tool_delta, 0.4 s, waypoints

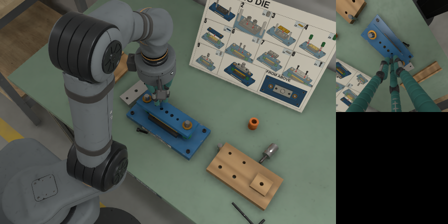R -56 818 496, 0 100 0, -62 0 -79, 14. Camera 970, -4 88 48, 100 4 0

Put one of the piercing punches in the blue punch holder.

R501501510500499500486
